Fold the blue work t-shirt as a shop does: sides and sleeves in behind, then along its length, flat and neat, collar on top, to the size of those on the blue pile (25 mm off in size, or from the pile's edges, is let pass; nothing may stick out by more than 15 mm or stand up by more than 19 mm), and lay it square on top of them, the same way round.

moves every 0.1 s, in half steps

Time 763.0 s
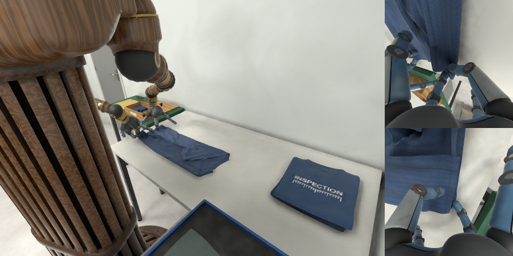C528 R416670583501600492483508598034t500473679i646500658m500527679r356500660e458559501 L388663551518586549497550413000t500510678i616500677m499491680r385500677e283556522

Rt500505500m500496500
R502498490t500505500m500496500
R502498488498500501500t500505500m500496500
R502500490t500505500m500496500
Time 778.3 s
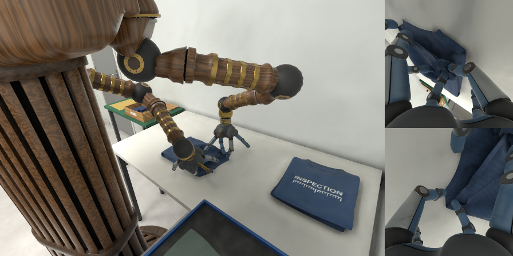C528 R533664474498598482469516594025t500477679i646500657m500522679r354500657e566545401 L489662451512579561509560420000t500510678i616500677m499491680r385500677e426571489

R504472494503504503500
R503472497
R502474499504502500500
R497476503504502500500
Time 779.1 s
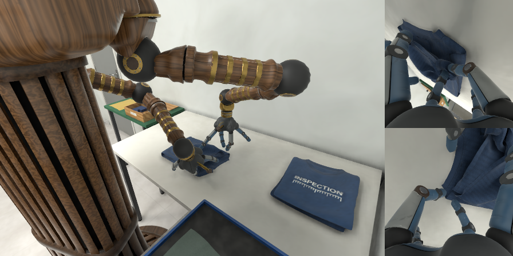C528 R533653477495599490473509596025t500477679i646500657m500522679r354500657e567541394 L489662451512579561509560420000t500510678i616500677m499491680r385500677e426571489

R488478522506502500500e502492510
R485478526507502501500
R484476528509502501500
R481478532509500501500
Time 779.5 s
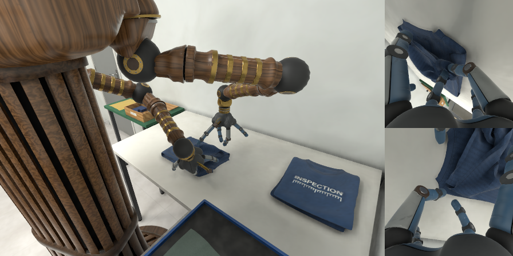C528 R530648484495600495474503596025t500477679i646500657m500522679r354500657e567539396 L489662451512579561509560420000t500510678i616500677m499491680r385500677e426571489

R480480530508500499500
R486486519
hold
hold
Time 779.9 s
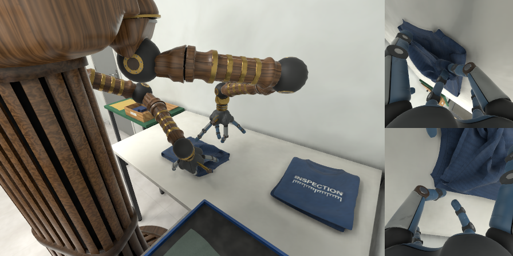C528 R528646487495600498474501596025t500477679i646500657m500522679r354500657e567540398 L489662451512579561509560420000t500510678i616500677m499491680r385500677e426571489

hold
R490504498497504499500
R483508496493506499500
R479512496488506498500
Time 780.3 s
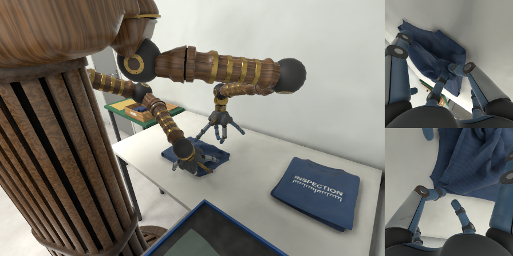C528 R526648487496600495477504597025t500477679i646500657m500522679r354500657e567541400 L489662451512579561509560420000t500510678i616500677m499491680r385500677e426571489

R477516497484508498500
R474520496483508496500
R472520494483508496500
R474520494482508499500
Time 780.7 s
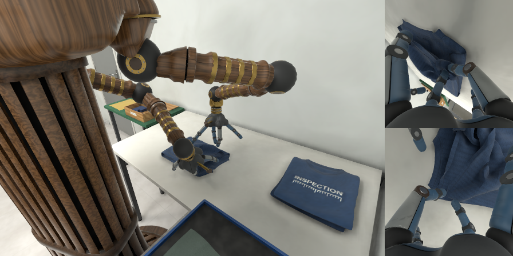C528 R521652486497599484482515597025t500477679i646500657m500522679r354500657e565544410 L489662451512579561509560420000t500510678i616500677m499491680r385500677e426571489

R475522493482508499500
R476522490484508498500
R478522490486506497500e488514540
R481522491486506497500
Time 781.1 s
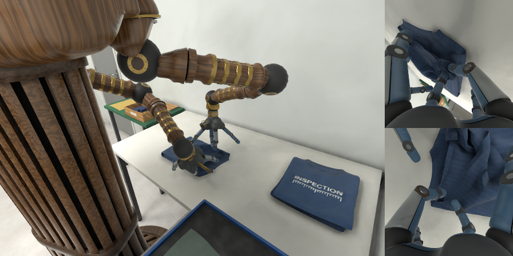C528 R517657484496596472488528595025t500477679i646500657m500522679r354500657e563547419 L489662451512579561509560420000t500510678i616500677m499491680r385500677e426571489

R482520492488504498500
R486520493491502499500
R492520492
R496520495
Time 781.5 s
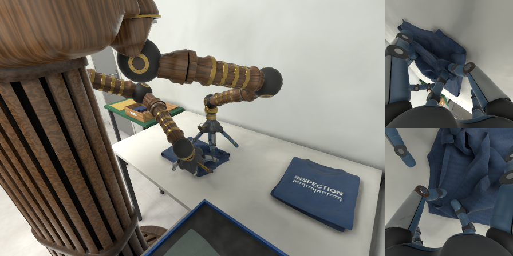C528 R514663482496594465490534593025t500477679i646500657m500522679r354500657e561551423 L489662451512579561509560420000t500510678i616500677m499491680r385500677e426571489

R497516497
R497514499
R499512498
R504506498
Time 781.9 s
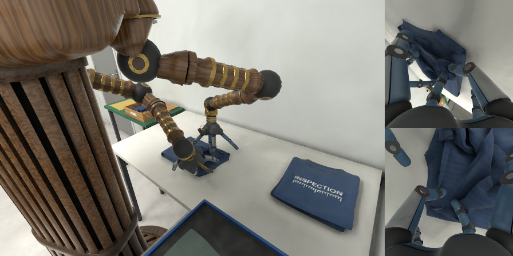C528 R514666482496594465490534594025t500477679i646500657m500522679r354500657e560553423 L489662451512579561509560420000t500510678i616500677m499491680r385500677e426571489

R508500499
R514498498m500501500
R516498498500498500500
R518498497
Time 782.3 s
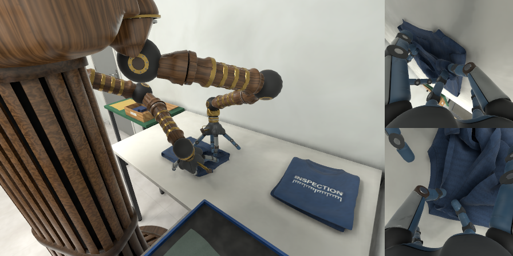C528 R518666482496594465489534593025t500477679i646500657m501522678r354500657e561553422 L489662451512579561509560420000t500510678i616500677m499491680r385500677e426571489

R521498498499498498500m499501501
R521498498499498498500m499501501e503490501
R516498498500498500500
R513498499500498500500
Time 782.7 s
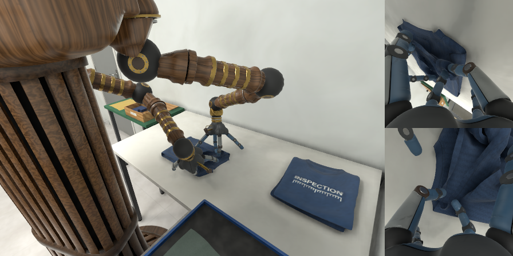C528 R522666481497594465488534593026t500477679i646500657m500523679r354500657e561551422 L489662451512579561509560420000t500510678i616500677m499491680r385500677e426571489

R510500498
R506498498
Rm499501500
hold
Rm498500500
hold
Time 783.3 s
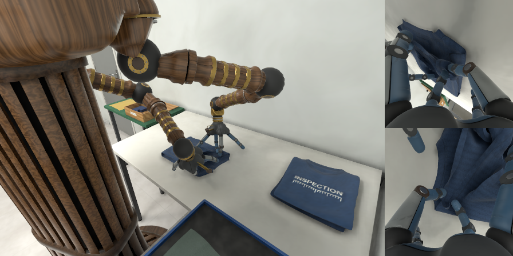C528 R524666481497594465488534593026t500477679i646500657m500523679r354500657e561551421 L489662451512579561509560420000t500510678i616500677m499491680r385500677e426571489

R504500498502498499500m499500500
R510500498
R514500496500496500500
R516500498
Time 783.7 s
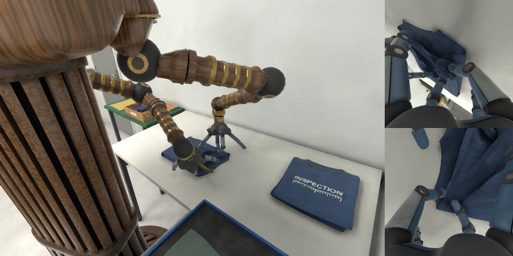C528 R526666481498594466486534593026t500477679i646500657m499523679r354500657e562551420 L489662451512579561509560420000t500510678i616500677m499491680r385500677e426571489

R517500499500496500500
R518500501
R519500503499498498500
R519500505499498498500m500501500
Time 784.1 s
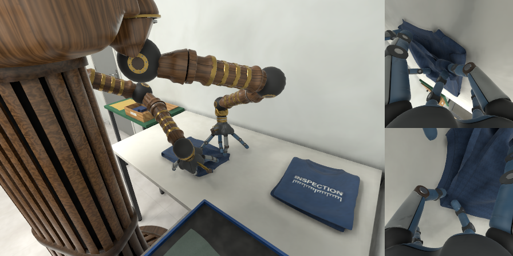C528 R530667481499594465484534593025t500477679i646500657m499523679r354500657e562550420 L489662451512579561509560420000t500510678i616500677m499491680r385500677e426571489

R519500505
R515500505500498500500
R513500505m500501501
R510498504
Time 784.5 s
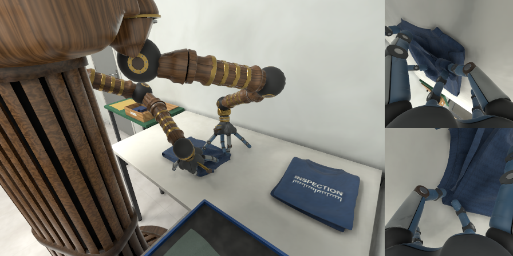C528 R535667483499594465482534592025t500477679i646500657m501522678r354500657e562550421 L489662451512579561509560420000t500510678i616500677m499491680r385500677e426571489

R503494503502500499500
R500490500e503490501
R497486499502500499500
R497480499504500500500m499501500
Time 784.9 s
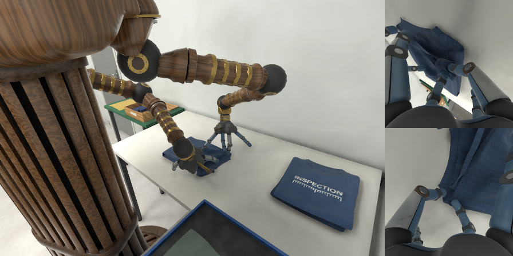C528 R535665483499594466482533593026t500477679i646500657m500523679r354500657e563548420 L489662451512579561509560420000t500510678i616500677m499491680r385500677e426571489

R497476499507500501500m499500500
R498472496509500501500
R494470500512500502500
R489466505514500503500
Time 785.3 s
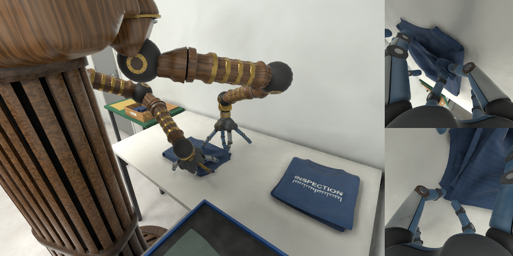C528 R535659484498597474482525595026t500477679i646500657m500523679r354500657e564545414 L489662451512579561509560420000t500510678i616500677m499491680r385500677e426571489

R484464509517498504500
R480464510520498502500
R478464514523498503500e507486460
R478466514523498503500
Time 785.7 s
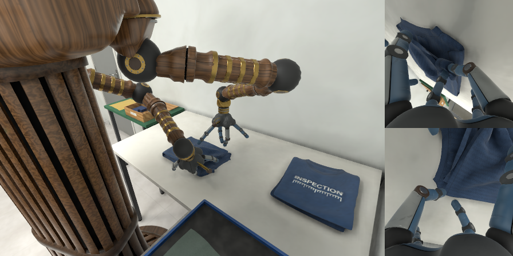C528 R531652487497599489480510597026t500477679i646500657m500523679r354500657e566542406 L489662451512579561509560420000t500510678i616500677m499491680r385500677e426571489

R479470513520498502500
R483478511516498502500
R490486506510500502500
hold
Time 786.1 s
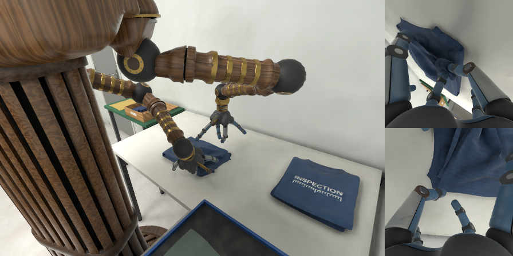C528 R528648490496600499479500598026t500477679i646500657m500523679r354500657e567541400 L489662451512579561509560420000t500510678i616500677m499491680r385500677e426571489

hold
hold
R500498500 L499502498496498502500
R503496501498500501500 L502504499493496503500t500483489i505500497m501528479r494500497
R503496503 L502506499490496502500t500498496i517500491m501508491r481500490e496500506
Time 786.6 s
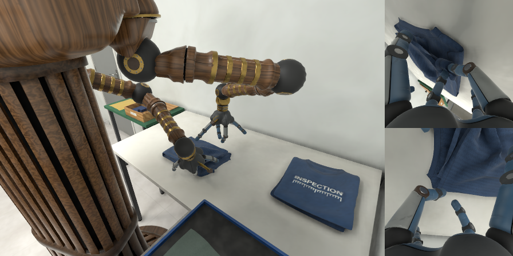C528 R529648490495600499479500598026t500477679i646500657m500523679r354500657e567541400 L489662451510580559509558419000t500510678i616500677m499491680r384500677e425571490

R507496506497502499500 L501504497488496503500t500510500i522500487m501490498r480500488
R509494505497502499500 L501502497487496501500t500513501i521500487m501487499r479500486
R509494505496502502500 L501504497486496502500t500514502i515500489m500484501r484500488
R508494508 L501504497486496502500t500506501i510500492m500490501r490500492
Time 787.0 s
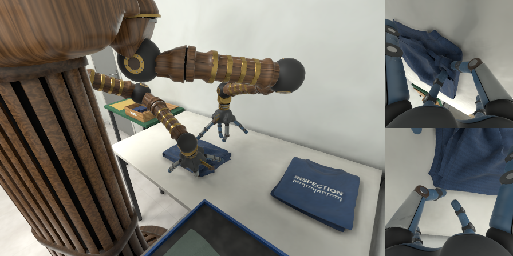C528 R531647491494600496481502598026t500477679i646500657m500523679r354500657e567541401 L490664450507586551511550414022t500522678i640500662m500480678r360500662e423572492

R508494508497502499500 L502502495486498502500t500501501m500497501r494500495
R507496506497502499500 L501502493483498501500t500499500r498500498e489500515
R506496504497502499500 L502500495483498501500t500495498i499500500m500507497r501500501
R506496504 L502500495485498500500t500491496i495500504m500513494r507500505
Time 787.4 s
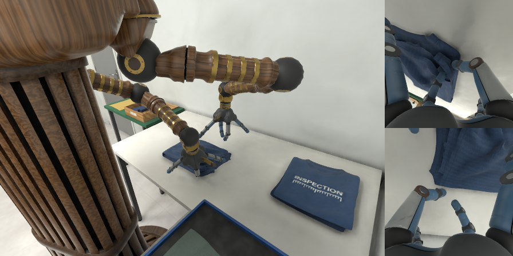C528 R533647493494600495482504598026t500477679i646500657m500523679r354500657e567540404 L491665449505591540512540409026t500523678i645500659m500477679r355500658e421572495

R505496502498500501500 L501500493485498500500t500500501i501500499m500500501r499500500
R502496499 L503500492485498500500t500503502m500496503
L506500489484498498500
L505500487484498498500
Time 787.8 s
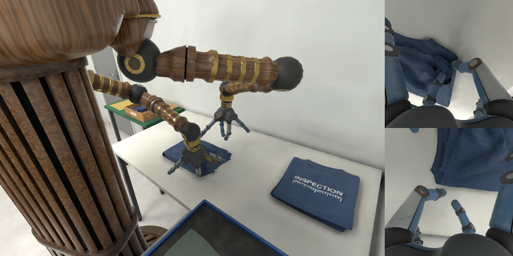C528 R534646493494600494482505598026t500477679i646500657m500523679r354500657e567540404 L492665447504595531513530406023t500522679i645500658m500479678r354500658e417574498

L506498489484496498500
L508498488484496498500m500499500r498500498
L507500486487498499500
L506498489488500498500e497500503
